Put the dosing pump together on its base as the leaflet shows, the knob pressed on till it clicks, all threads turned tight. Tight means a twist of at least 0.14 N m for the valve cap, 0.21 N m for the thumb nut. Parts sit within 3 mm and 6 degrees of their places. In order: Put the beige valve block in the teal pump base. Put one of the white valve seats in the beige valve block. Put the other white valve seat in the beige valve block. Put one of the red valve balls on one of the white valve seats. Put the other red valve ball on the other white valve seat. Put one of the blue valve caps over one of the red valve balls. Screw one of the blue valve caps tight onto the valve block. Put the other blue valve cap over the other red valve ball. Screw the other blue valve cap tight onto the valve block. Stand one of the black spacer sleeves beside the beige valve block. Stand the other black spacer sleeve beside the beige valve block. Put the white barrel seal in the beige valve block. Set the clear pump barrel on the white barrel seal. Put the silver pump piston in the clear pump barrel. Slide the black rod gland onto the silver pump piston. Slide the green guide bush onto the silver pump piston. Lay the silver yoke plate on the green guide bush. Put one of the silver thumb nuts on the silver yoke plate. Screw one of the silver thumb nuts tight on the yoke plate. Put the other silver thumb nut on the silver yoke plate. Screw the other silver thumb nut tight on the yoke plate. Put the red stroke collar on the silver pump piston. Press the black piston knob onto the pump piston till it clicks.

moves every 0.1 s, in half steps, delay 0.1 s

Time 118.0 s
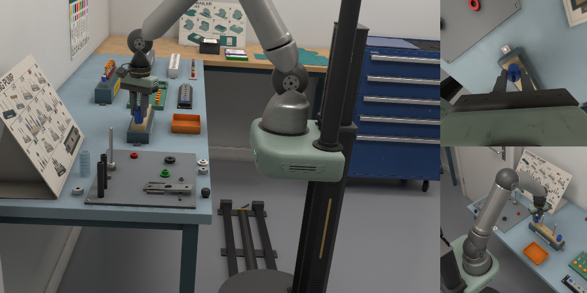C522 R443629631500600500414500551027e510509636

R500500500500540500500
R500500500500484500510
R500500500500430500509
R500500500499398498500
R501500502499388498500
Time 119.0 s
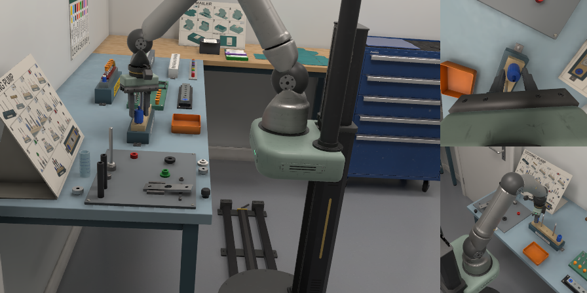C522 R443629631500600500419500442036e510510644

R500498500500460500500
R500500500500518500483
R499500498500572500500
R500500500500602500500
R500500500500612500500
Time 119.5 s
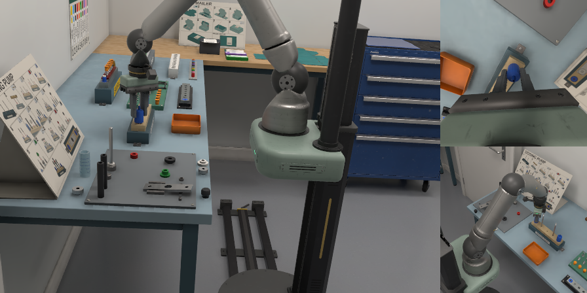C522 R443629631500600500415500448027e510510645

R500500500500612500500
R500500500500612500490
R500500500500614500500
R500500500500612500500
R500500500500586500500
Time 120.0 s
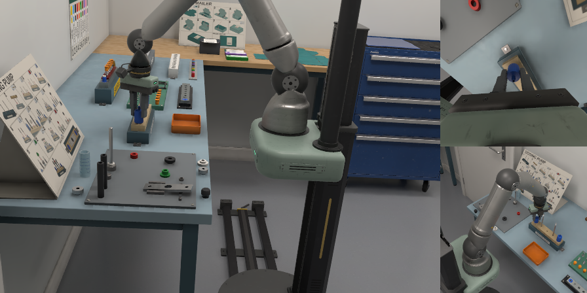C522 R443629631500600500414500551027e510509637

R500500500500542500500
R500500500500484500510
R500500500500428500509
R500500500500398500500
R500500500500390500500
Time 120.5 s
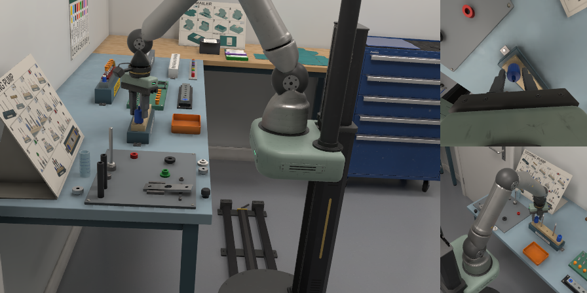C522 R443629631500600500410500544036e510509636

R500500500500388500500e498502521
R500500500500386500500
R499500498500388500500
R500500500500388500500
R500500500500414500500
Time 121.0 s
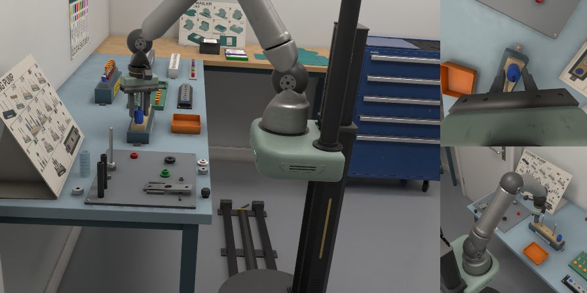C522 R443629631500600500419500442036e510510644

R501500502500460500500
R500500500500516500483
R499500498500572500500
R499500498500602500500
R500500500500612500500
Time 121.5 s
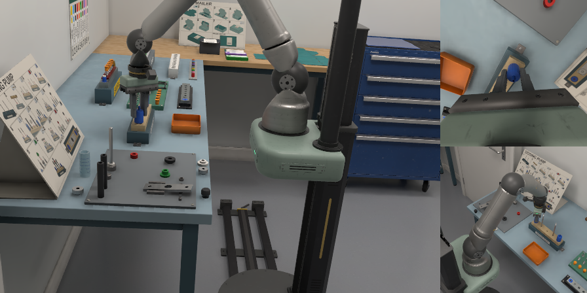C522 R443629631500600500415501448027e510510645

R500500500501612502500
R500500500501612502500
R500500500500612500500
R500500500500612500500
R500500500500588500500
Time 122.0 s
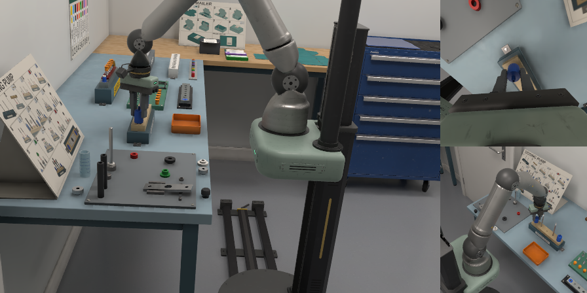C522 R443629631500600500409500541027e510509637

R500500500500542500500
hold
hold
R500500500500452500510
R500500500500404500509
